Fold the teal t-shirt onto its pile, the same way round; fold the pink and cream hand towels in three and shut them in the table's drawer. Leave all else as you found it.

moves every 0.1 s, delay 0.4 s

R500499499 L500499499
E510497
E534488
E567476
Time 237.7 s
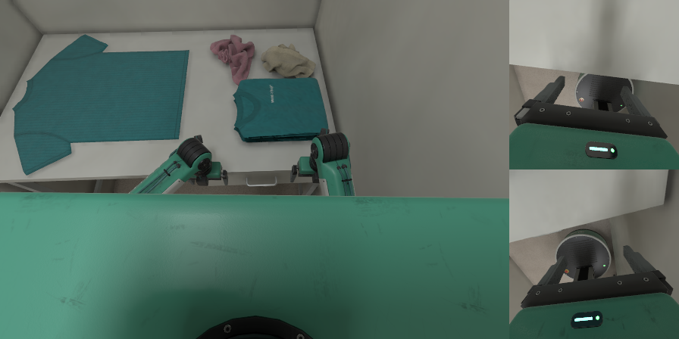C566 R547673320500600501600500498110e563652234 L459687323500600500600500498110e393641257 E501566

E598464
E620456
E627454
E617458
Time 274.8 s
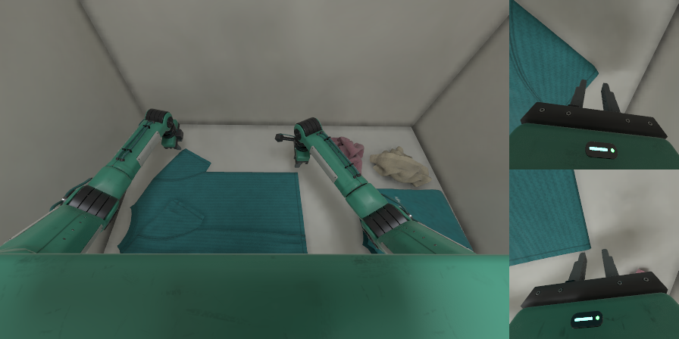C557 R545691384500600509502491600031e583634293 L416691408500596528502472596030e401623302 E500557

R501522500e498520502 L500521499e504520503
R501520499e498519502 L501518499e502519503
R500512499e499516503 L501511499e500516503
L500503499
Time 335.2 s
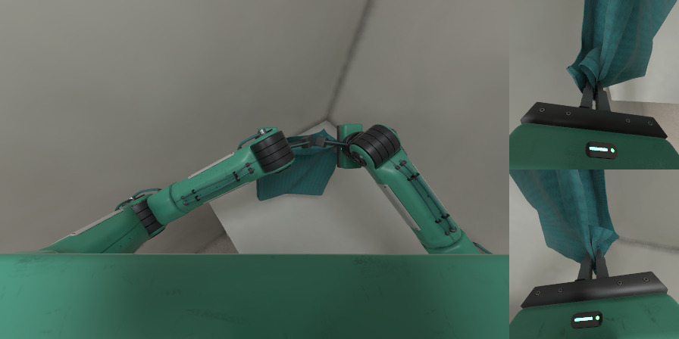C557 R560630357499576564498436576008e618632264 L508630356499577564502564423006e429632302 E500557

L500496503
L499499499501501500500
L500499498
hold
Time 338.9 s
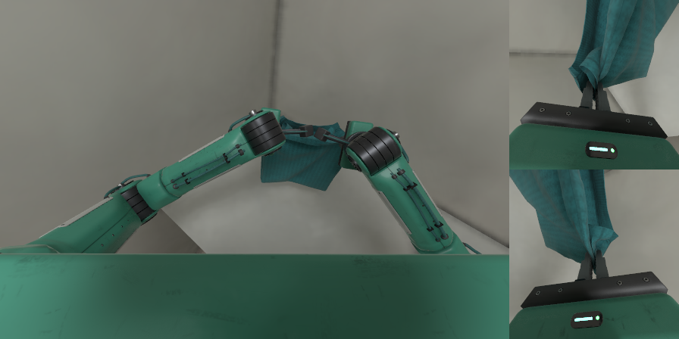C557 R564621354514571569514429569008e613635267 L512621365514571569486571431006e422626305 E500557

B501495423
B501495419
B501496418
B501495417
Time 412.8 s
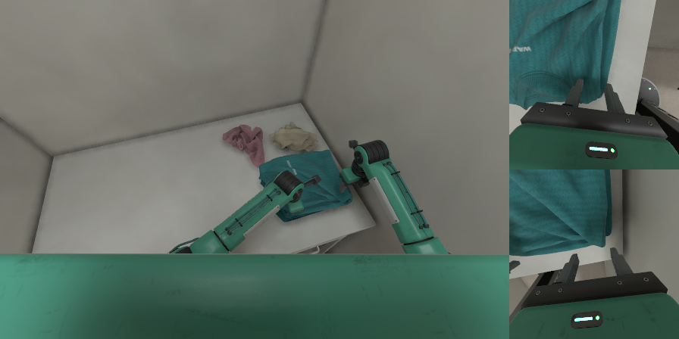C557 R589683349508600503595491529062e607640258 L540697339528595513520507402042e454647272 E500557

L501515500e501496507
L501515500e498495511
L499509500e498497508
L499503499e499499503
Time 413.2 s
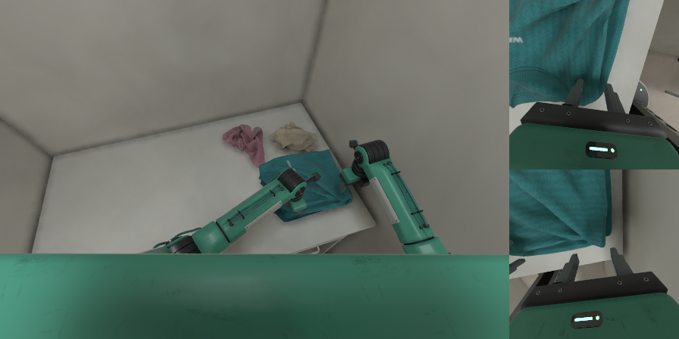C557 R589683349508600503595491529062e607640258 L541701338525597507529500404042e453645277 E500557

hold
hold
hold
hold
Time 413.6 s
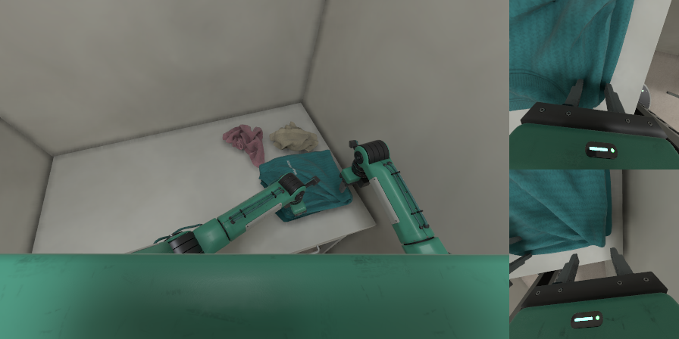C557 R590683349508600503595491529062e607640258 L542707339525597507530500404042e453644280 E500557

L499499500500500500495
L499499500500500500490
L499499500
L499500500500500500493
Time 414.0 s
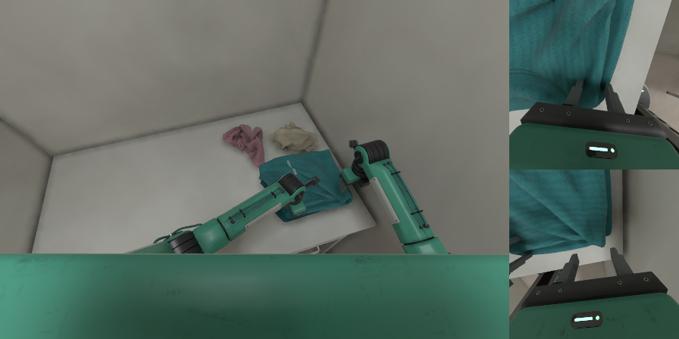C557 R590683349508600503595491529062e607640258 L542707339525597507529500404042e453644280 E500557

L498500500
hold
L499499500
L499499500500500500494
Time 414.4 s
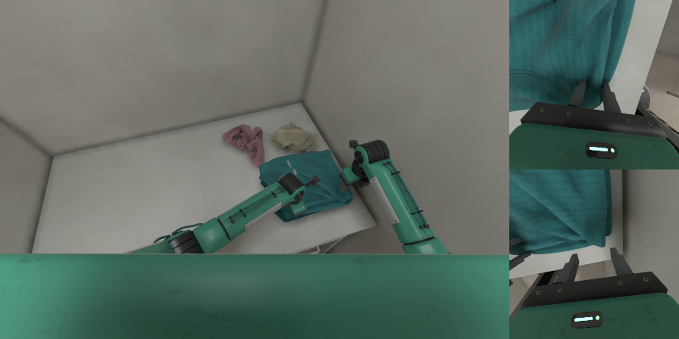C557 R590683349508600503595491529062e607640258 L542707339525597507529500404025e453643280 E500557

hold
hold
hold
L499500499501500500495
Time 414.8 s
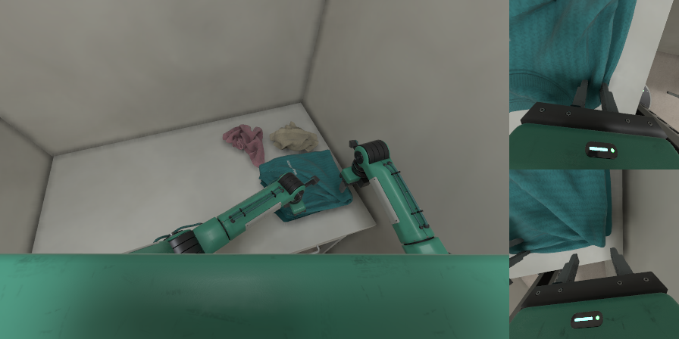C557 R590683349508600503595491529062e607640258 L542708340525597507529500404019e453643281 E500557

hold
hold
hold
L499499499500500499495
hold
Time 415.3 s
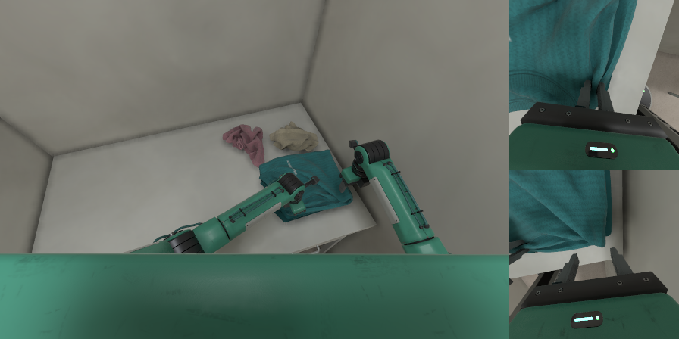C557 R590683349508600503595491529062e607640258 L542708340524597508529500404014e453643281 E500557

hold
L499499500500500500495
L499499500500500500495
hold
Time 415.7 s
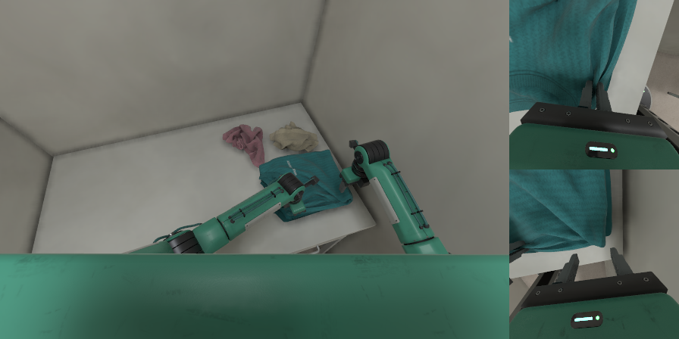C557 R590683349508600503595491529062e607640258 L542708340525596508529500404009e453643280 E500557

L499497498
L499495498
L498492498500500500490
L497488498
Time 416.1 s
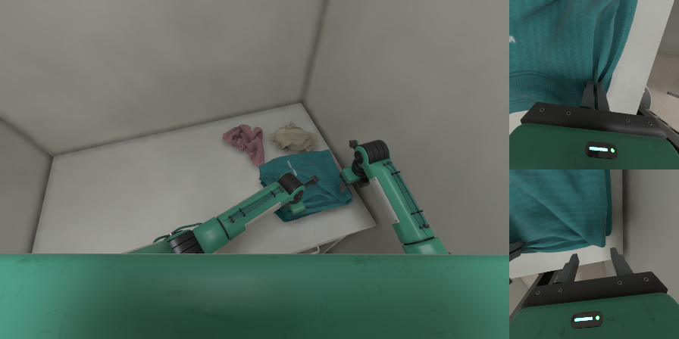C557 R590683349508600503595491529062e607640258 L542708340525596508529500404004e453643281 E500557

L496485497
L496484497
L497489498
hold
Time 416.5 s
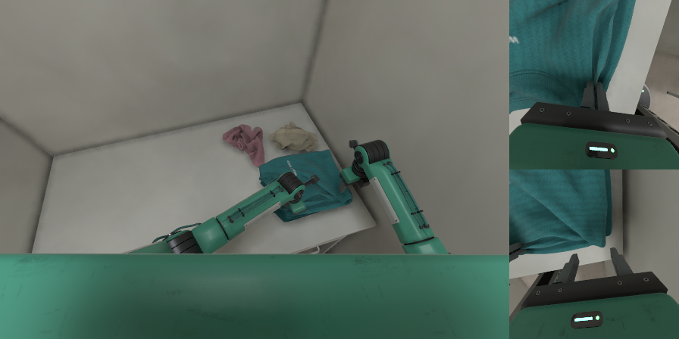C557 R590683349508600503595491529062e607640258 L541705339525597508529500404004e452644280 E500557

hold
hold
hold
hold
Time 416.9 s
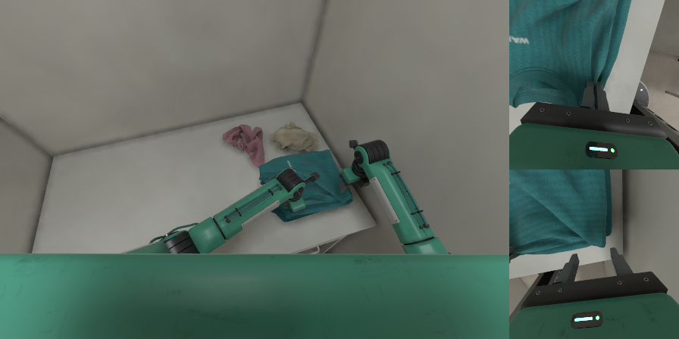C557 R590683349508600503595491529062e607640258 L540700339525596508530500404004e450644280 E500557

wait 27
L495498497
L492497495
L491497494
L491496494
L490497494
L490497494
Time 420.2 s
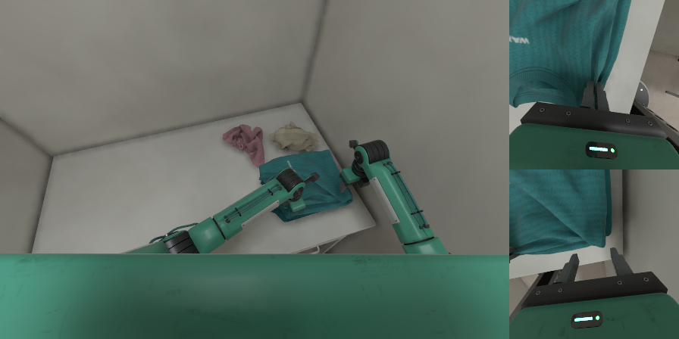C557 R589683349508600503595491529062e607640258 L540700339525597508529500404004e450644280 E500557

L491497494
L490498494
L490498494
L491497494
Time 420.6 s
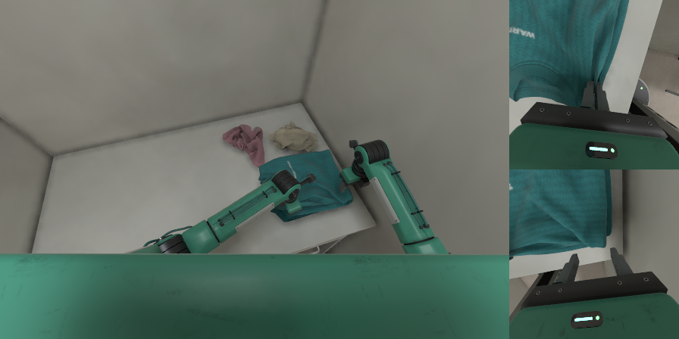C557 R590683349508600503595491529062e607640258 L537699337525596508529500404004e446645278 E500557

L491497495
L491498495
L494498496
hold
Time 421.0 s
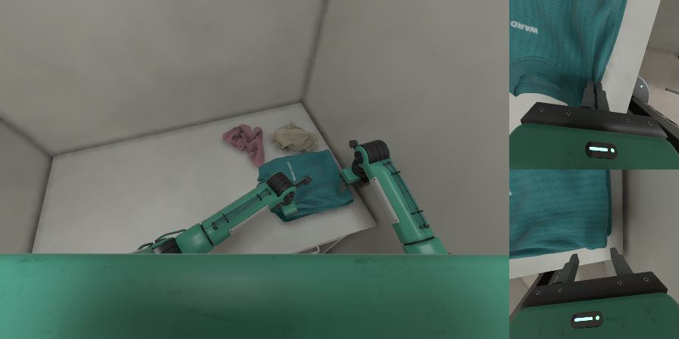C557 R590683349508600503595491529062e607640258 L532698334525596508529500404004e442647276 E500557

L499499499
hold
hold
hold
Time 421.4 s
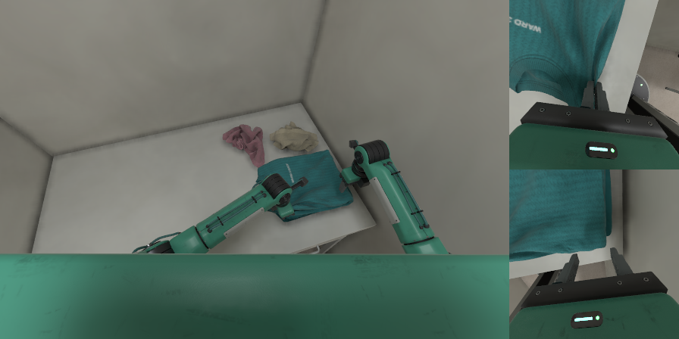C557 R590683349508600503595491529062e608640258 L529698333525596508529500404004e439647275 E500557

hold
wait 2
L503507499
L507514499
L509515498
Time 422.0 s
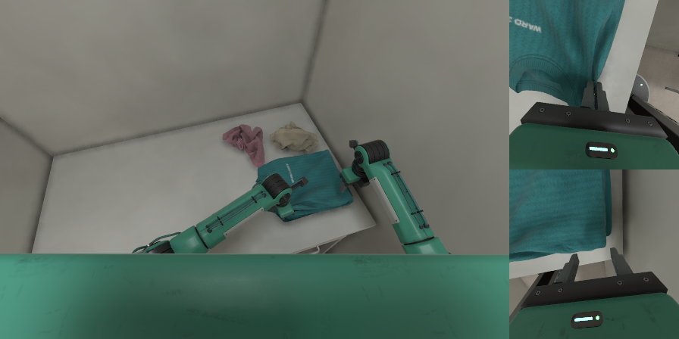C557 R590683349508600503595491529062e607640258 L529698333525597508529500404004e439647275 E500557

L507511498
L504508499
L502505499
L501503499
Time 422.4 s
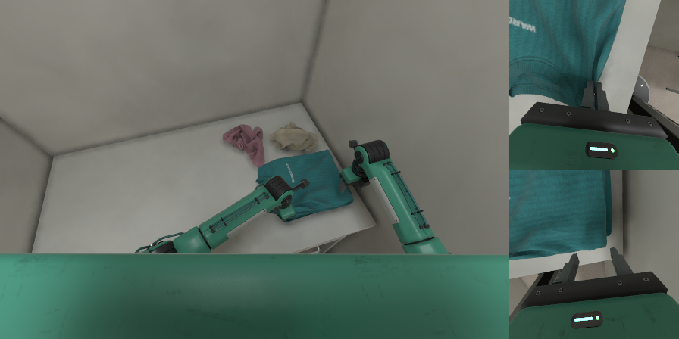C557 R590683349508600503595491529062e608640258 L532702333525597507529500404004e441647275 E500557

L500501499500500500510
L499500498500500500507
L499499497500500500511
L500499496
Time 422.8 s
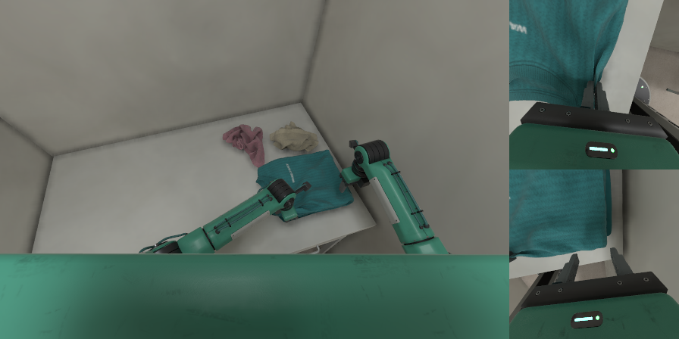C557 R590683349508600503595491529062e607640258 L533706333525597508530500404004e443647275 E500557

L500498496500500500522
L500498496
L500498497
L500497498
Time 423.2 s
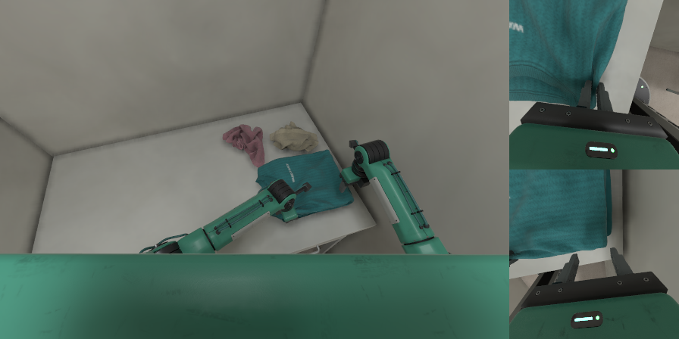C557 R590683349508600503595491529062e607640258 L534706332525597507530500404012e443647274 E500557

L499495498
L498492499
L497488499
L495482498
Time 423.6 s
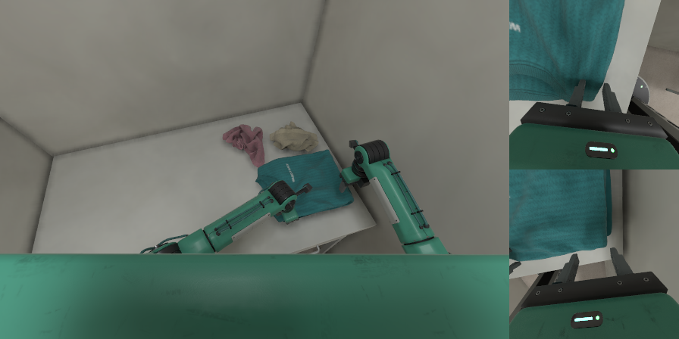C557 R590683349508600503595491529062e607640258 L534705331525597507530500404034e443647274 E500557

L493476497
L490471496
L488466496
L487459496
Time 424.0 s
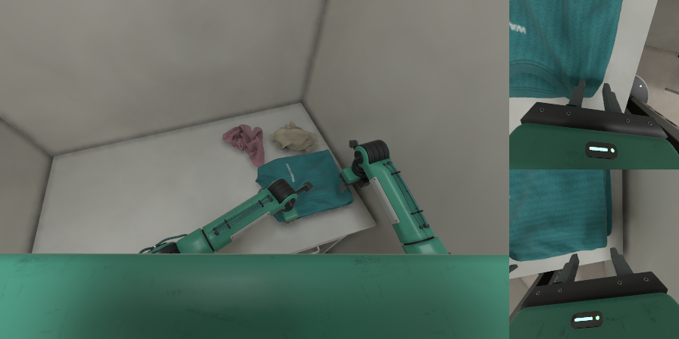C557 R590683349508600503595491529062e607640258 L533701331525597507530500404034e443647274 E500557

L487459496
L491473497
hold
hold
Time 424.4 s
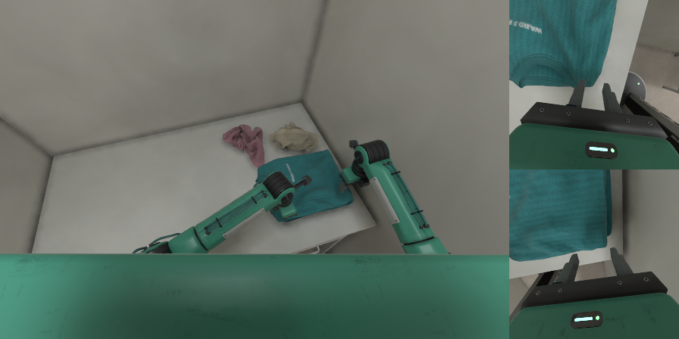C557 R590683349508600503595491529062e607640258 L529688329525597508530500404034e439648274 E500557

hold
B500501501
B501508509
B503522525
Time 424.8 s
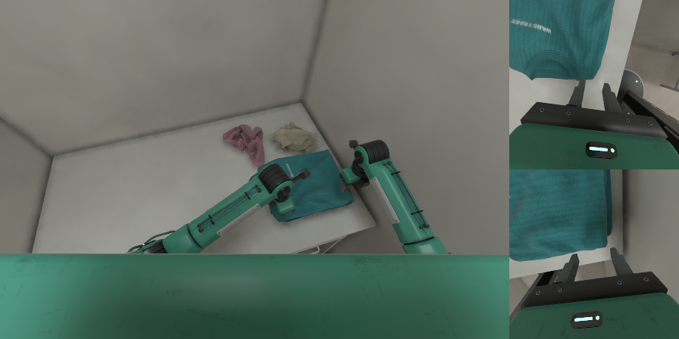C557 R590683349508600503595491529062e608640258 L527679329525597507529500404034e436647276 E500557

B504537541
B505548553
B506555561
B506555561
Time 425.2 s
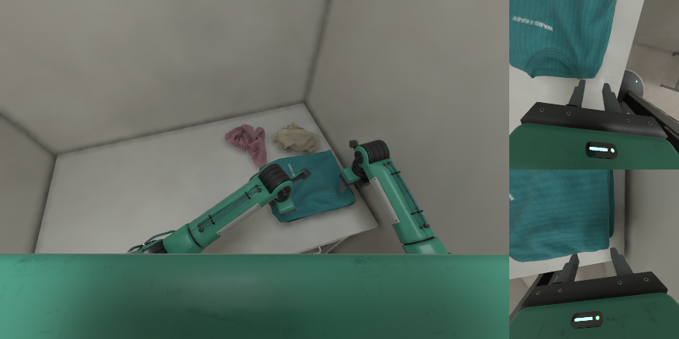C557 R589683349508600503595492529062e607640257 L526679329524597508529500404034e436647277 E500557

B505551556
B504541546
B503527531
B501512514
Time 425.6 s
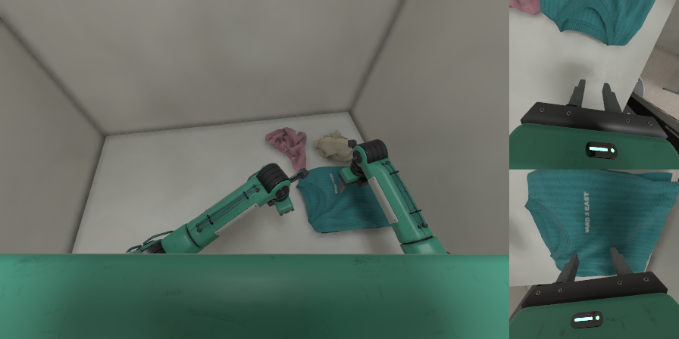C557 R589682349509600502595491529062e612640254 L526679328525597507530499404034e441647275 E500557

hold
hold
hold
hold
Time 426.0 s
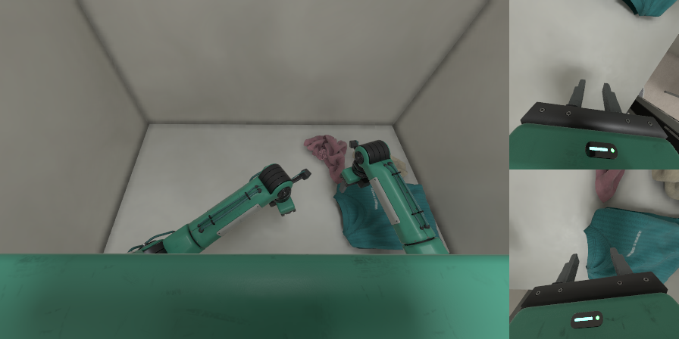C557 R591682349509600503595491529062e611640256 L528679328525596507529500404034e440647275 E500557

L495499499
hold
hold
hold
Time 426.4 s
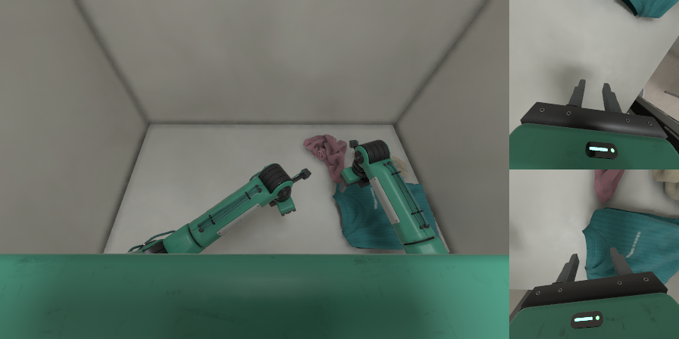C557 R589683349508600503595492529062e606640258 L526679329524597507529500404034e435647276 E500557

hold
R498498506498495497497
R496497512495489495495
R496496515494487494500
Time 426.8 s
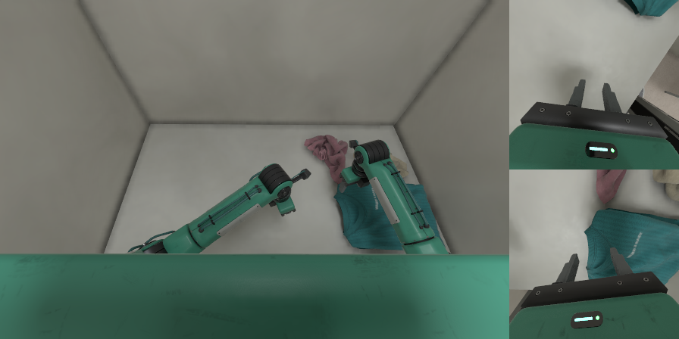C557 R590683349508600503595491529062e608640258 L527679328525597507529500404034e437647275 E500557

R497497515495487494497
R497497515495487494500
R497497514495487494500
R497496514495487494500
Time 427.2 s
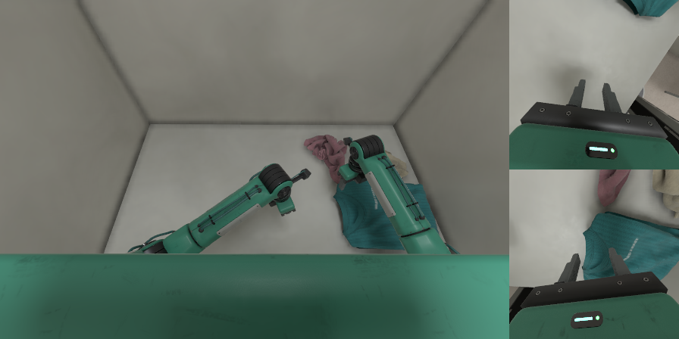C557 R589682353513599499591489540057e608639263 L527679329525597507529500404034e436647276 E500557

R496497514495487494495
R496497515494487494500
R497496515494488494500
R497496516495487494500
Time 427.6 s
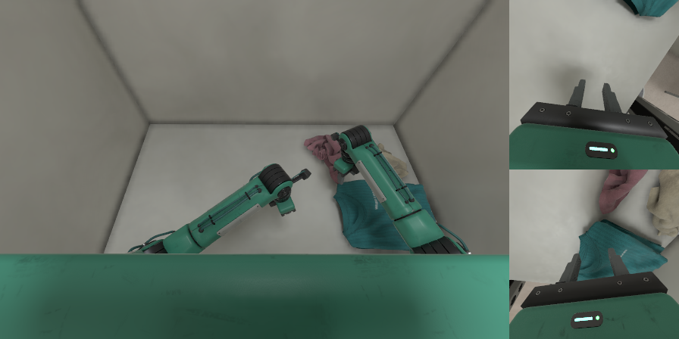C557 R588682359523597494580485558054e607635273 L527679328525597507529500404034e436647275 E500557

R497497515495487494495
R497496515495487494500
R497496515495487494497
R497496516495487494500
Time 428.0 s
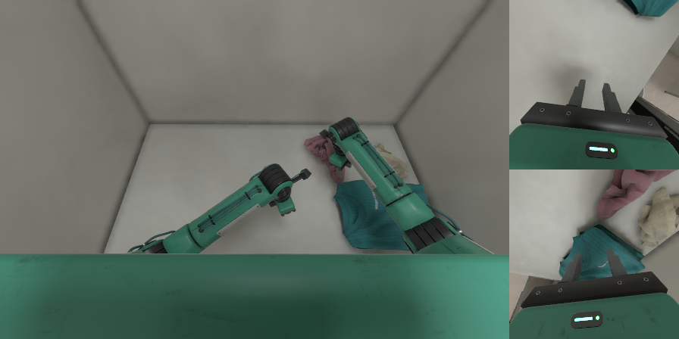C557 R587680366533594491566484573049e605632283 L527679328525597507529500404034e436647275 E500557

R497496516495487494500
R496496516495487494500
R497496516494487494495
R497496516494487494500
